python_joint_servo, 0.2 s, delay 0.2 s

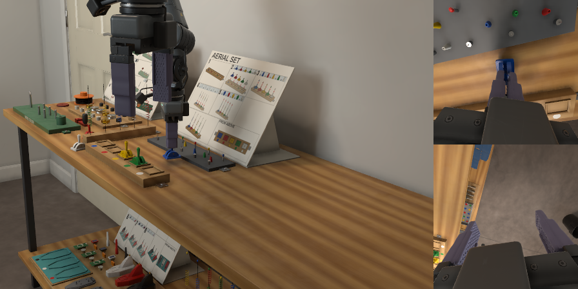R joints 16 0 -3 86 2 -102 1, 523 -226 1100, 0 0 -100, 0 -100 0, 94. L joints 21 51 -84 74 -27 -22 132, 244 381 837, 0 0 -100, 57 -82 0, 7. Torso joints 741. Base. Camera 928 -904 1268, -38 88 -29, 92 40 2
right.servo_j([0.277, -0.007, -0.052, 1.496, 0.040, -1.773, 0.013])
right.gripper.move(0.094)
left.servo_j([0.359, 0.893, -1.470, 1.292, -0.471, -0.380, 2.302])
left.gripper.move(0.007)
torso.move(0.741)
base.move(0.000, 0.000, 0.000)

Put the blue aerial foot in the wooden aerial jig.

right.servo_j([0.277, -0.007, -0.053, 1.494, 0.040, -1.771, 0.014])
left.servo_j([0.364, 0.986, -1.581, 1.452, -0.392, -0.432, 2.075])
left.gripper.move(0.000)
